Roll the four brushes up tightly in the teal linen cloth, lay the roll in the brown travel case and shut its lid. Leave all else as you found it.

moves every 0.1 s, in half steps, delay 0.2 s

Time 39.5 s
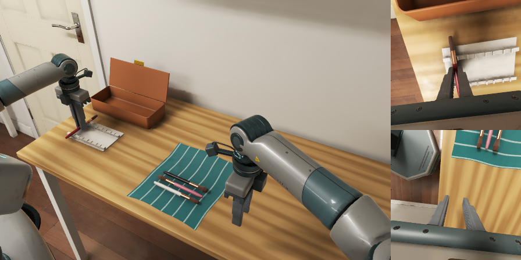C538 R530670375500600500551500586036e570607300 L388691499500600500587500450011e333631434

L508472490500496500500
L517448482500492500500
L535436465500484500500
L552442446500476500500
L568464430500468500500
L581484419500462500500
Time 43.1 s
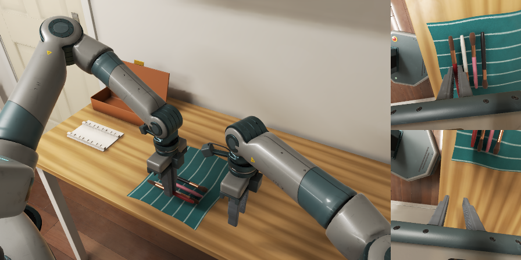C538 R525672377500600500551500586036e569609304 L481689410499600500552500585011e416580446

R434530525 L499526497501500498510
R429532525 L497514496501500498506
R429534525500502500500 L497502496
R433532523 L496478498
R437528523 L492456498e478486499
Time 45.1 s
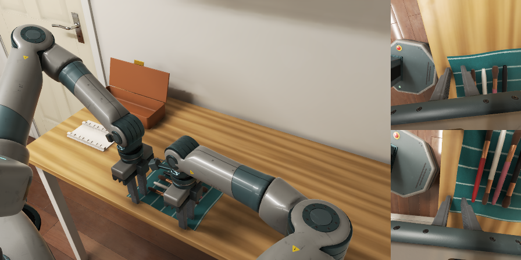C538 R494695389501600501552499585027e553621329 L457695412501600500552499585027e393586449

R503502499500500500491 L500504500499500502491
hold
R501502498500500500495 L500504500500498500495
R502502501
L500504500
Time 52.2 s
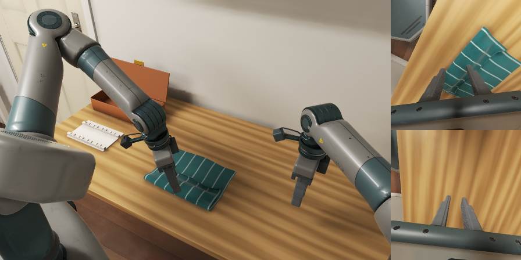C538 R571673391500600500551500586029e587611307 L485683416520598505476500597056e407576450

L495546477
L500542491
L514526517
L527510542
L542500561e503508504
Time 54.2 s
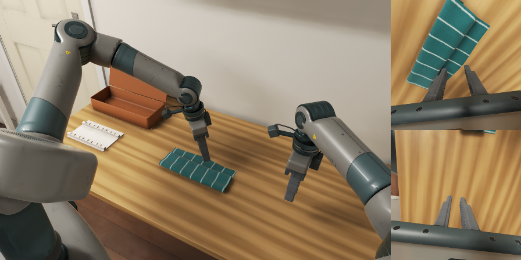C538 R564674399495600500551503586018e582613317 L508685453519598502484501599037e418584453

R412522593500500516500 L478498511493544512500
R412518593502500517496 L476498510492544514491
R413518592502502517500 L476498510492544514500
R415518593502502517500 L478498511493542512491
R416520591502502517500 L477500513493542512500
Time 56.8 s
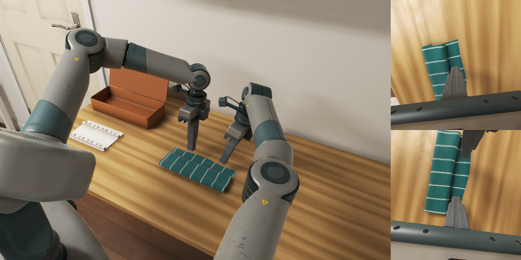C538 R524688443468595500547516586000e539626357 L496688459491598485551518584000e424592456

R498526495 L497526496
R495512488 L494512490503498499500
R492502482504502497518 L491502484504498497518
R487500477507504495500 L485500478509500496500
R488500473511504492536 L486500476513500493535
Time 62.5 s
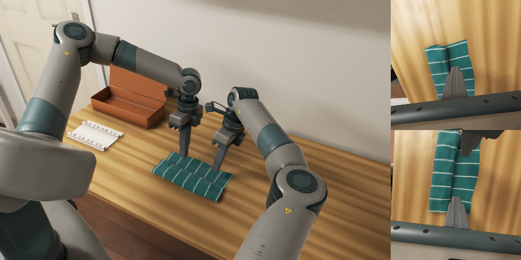C538 R517684432474596496551517584000e550623351 L490685450491598485554517582000e418585454

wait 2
R496514498500498500500 L494514494500498500500
R492532498500496500500 L489530494500494500500
R492544498 L489544494
R495544497 L493544496
R499536497 L497536496
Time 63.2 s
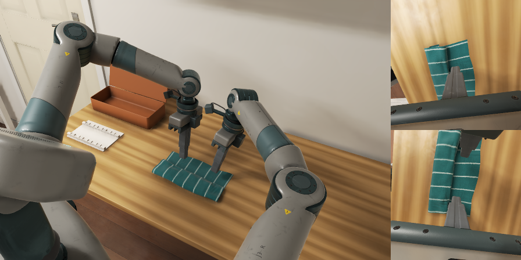C538 R516688432473596496550517585000e549626351 L489688449491599485553517583000e418587454

R500528496 L500526496
L501516498
L499506497
R496504491 L497502494
R493502487502498501513 L492502489502500501513
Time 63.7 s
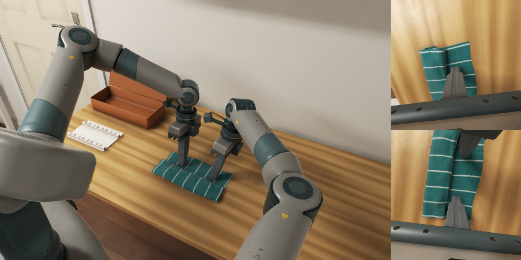C538 R516694432474596496549517585000e549629351 L489694449491599485552517584000e419589455

R491502484505500498500 L489502483505500498500
R490502481507502495526 L487504482509500496515e483504502
R490504481510504494500 L487504482510500494500e479498500
R490506481510502494514 L487504482508500493513e482500499
R489504478507502495500 L486504479506500497500
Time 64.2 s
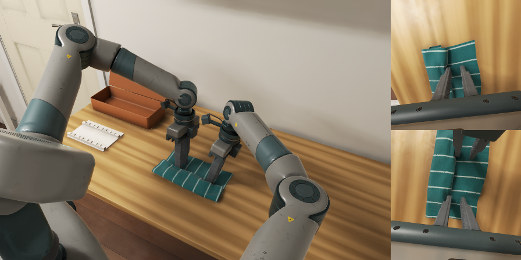C538 R514694430475597499550514586026e553629349 L488694447493599488552514584027e418588455

R490506481505502496514 L487504482504500497514
R493504485 L490504485503500499500
R496500491500500500500 L495500493
R501478494 L497476494
R512452495499500502490 L500450491499498502496
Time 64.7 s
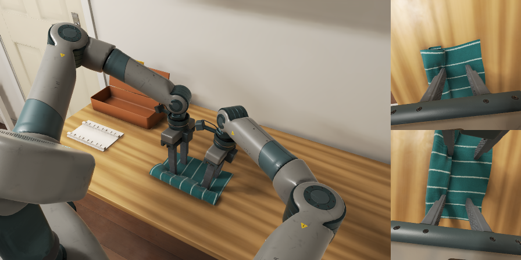C538 R512694427479598505552506585053e558628345 L486694444497600494553507585052e414587454

R544438486499500497500 L502444480500486496500
R577442472498500492495 L502456467502472492497
R606456460497500489500 L502476455501462489500
R614466458498500487497 L504486452501458489500
R620470456498500487500 L503490449501456489500
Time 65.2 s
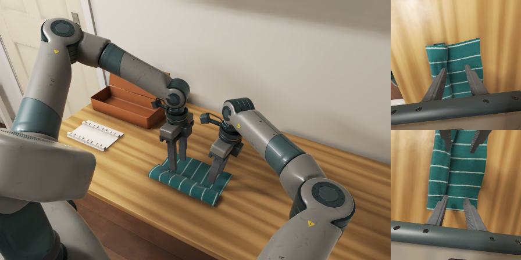C538 R521685425482598504552506585041e563621341 L486686440500600495544505590050e410582452

R620470456496500486497 L502490446502456488503e487488495
R621470454496500486500 L502490446502456488500
R621470454496502486497 L502490446500456487500
R621470454496502486500 L501490448500456487500
R617470457498502487500 L501490448500456487503
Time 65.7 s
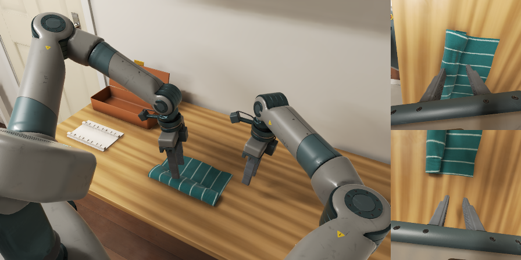C538 R547678416491600502552503585032e573615330 L487684430510599498513501599053e407578450

R603472461498500487500 L499490447502456488500
R587478466499500490500 L500492450501460489500
R555486478 L501494464500472491500
R527492488499500497497 L502496480500486496500
hold
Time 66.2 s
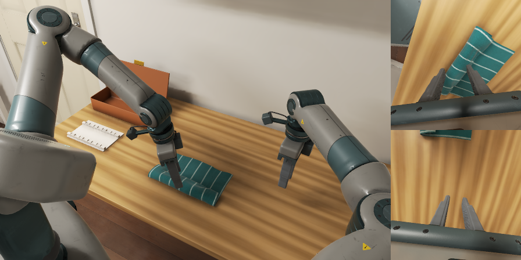C538 R570673408499600500553500585032e578611322 L487683419519598504481500598056e409573448

hold
hold
L499498497
hold
hold
hold
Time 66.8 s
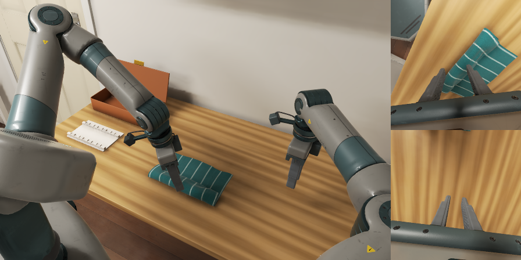C538 R572673407500600500553500585029e578611322 L487683418521598505478500597056e409573448

L501520498
L503538499
L504550500
L505544503
L515526519e517524511
L526510539e509518509
L536500559e506512506
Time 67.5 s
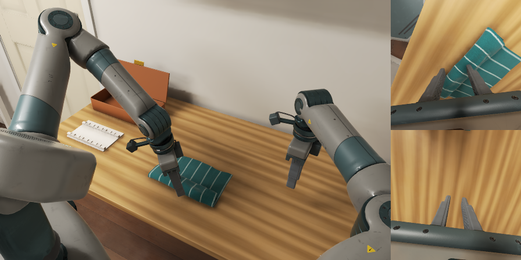C538 R572673407500600500553500585029e578611322 L488691419520598505478500597056e414577450

L544502570e511512506
L547502573e515514506
L547500573e517516507
L547500573
L547502573
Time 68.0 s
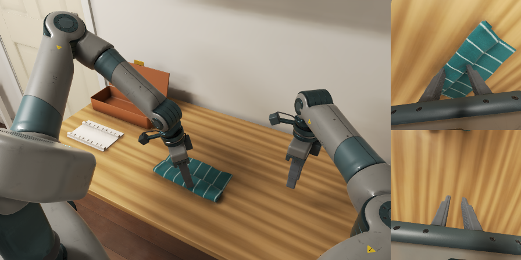C538 R572673407500600500553500585029e578611322 L497691432520598505478500597056e415579451

L546500571
L539494562
L523474538
L503452506
L479450463
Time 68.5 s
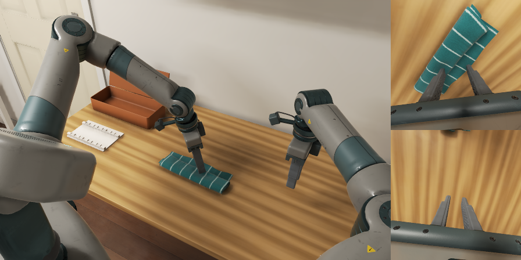C538 R572673407500600500553500585029e578611322 L506691447520598504478501597056e419582452

L457462429
L448480417e474480490
L453490424
L468496450
hold
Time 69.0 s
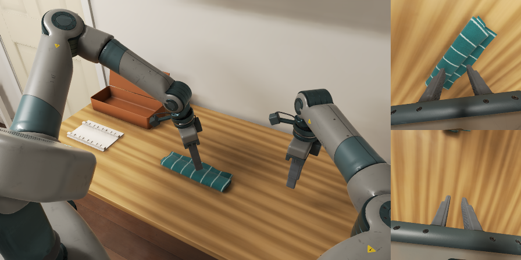C538 R572672407500600500553500585029e578611322 L500683437521598505478500597056e413576450

L496498491
hold
hold
L497518494
L495536488500502500500
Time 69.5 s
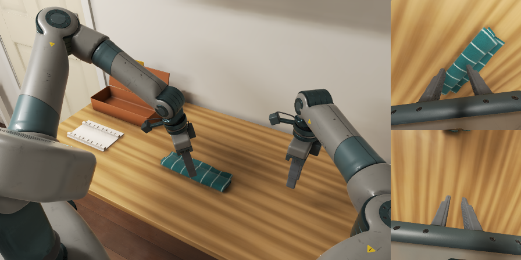C538 R572673407500600500553500585029e578611322 L497683433521598505478500597056e412575449

L494546490
L500542496
L513524518
L526510539
L539502558
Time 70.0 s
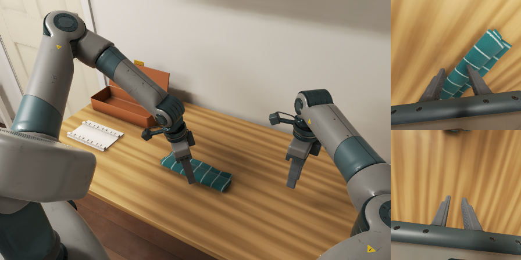C538 R572673407500600500553500585029e578611322 L497691433521598505478500598056e415578451

L547502569
L550502575e526526510
L550502575e528530511
L550502575e530532512
L548504574
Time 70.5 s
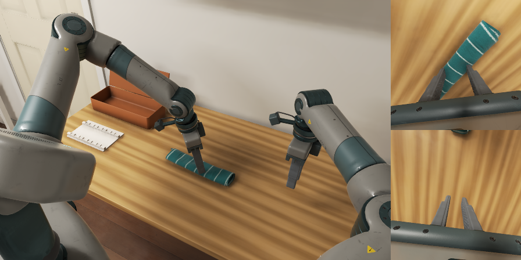C538 R572673407500600500553500585029e578611322 L506690447520598505478500598056e420581452

L547500572
L541496563
L526476539503502499500
L509456516502504501504
L497450496503516504500
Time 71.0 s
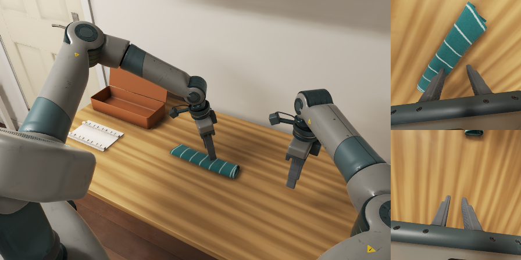C538 R572673407500600500553500585029e578611322 L515690462520598504479501598056e426586454

L490462490503528506504
L487480486504538509500
L485488485503542511505
L485490482502542513500
L483490481502542513504
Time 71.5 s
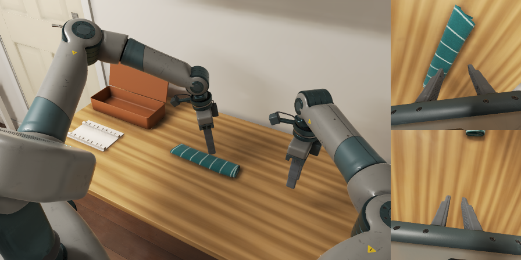C538 R572673407500600500553500585029e578611322 L514683461516599502499498600069e425584453

L482492483502542513500
L482492483502542513504
L482492483502542513500
L484492484501542510505
L482492483501542510500
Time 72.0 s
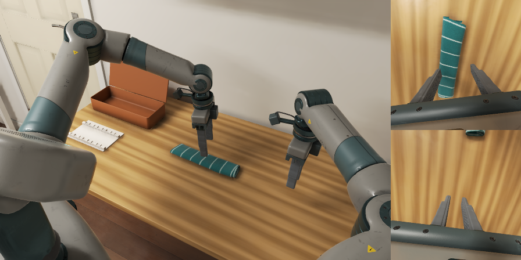C538 R572673407500600500553500585029e578611322 L510682457507600500531498595077e426583452

L484492484501540510500
L488492489502528508500
L495494493
hold
L499498497
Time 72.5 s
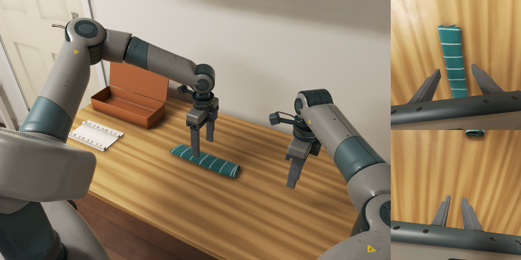C538 R572673407500600500553500585029e578611322 L507681455500600500554500584082e427583452

L499498497500500500500
L500502496
L508518490500498500500
L515538485500494500500
L517556486
L510562490
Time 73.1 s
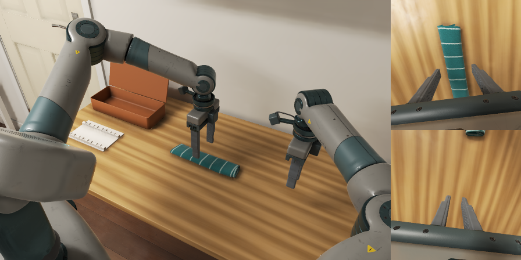C538 R572673407500600500553500585029e578611322 L508684454500600500553500585082e429584452

L506554494
L500540496
L499522497
hold
hold
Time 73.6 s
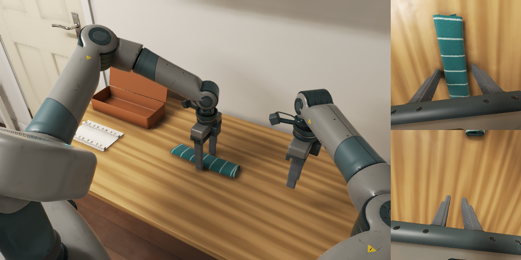C538 R572673407500600500553500585029e578611322 L510695453500600500552500586082e434588453

hold
L499498497500498500460
L499498497500500500460
L499498497500500500460
L501496498500500500460
L501498498500500500460
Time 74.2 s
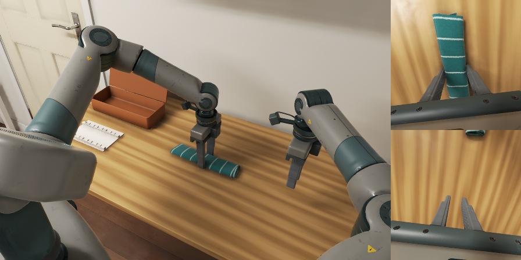C538 R572673407500600500553500585029e578611322 L510695453500600500551500586042e434589453

L501498498502500501490e504510502
Re495496504 L499500497502500501490e504508502
L499498497500500500490
L499498497500500500490
L499498497500500500490
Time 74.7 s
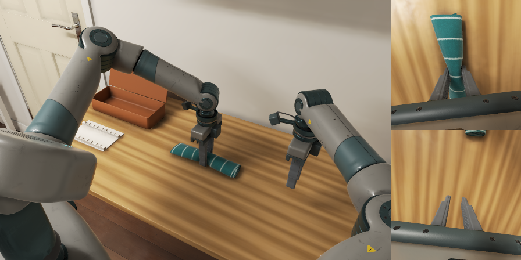C538 R572673407500600500553500585029e578610322 L510695453500600500551500586027e434589453

L499492497500500500490
L499482497500500500490
L499468497
L499452497
L495438502
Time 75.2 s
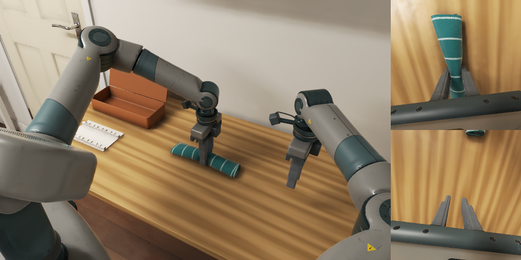C538 R572673407500600500553500585029e578610322 L510693453500600500551500586027e433588453

L489426508
L481414517503500499500
L472406526
L462404536503500499500
L452410547503500499500
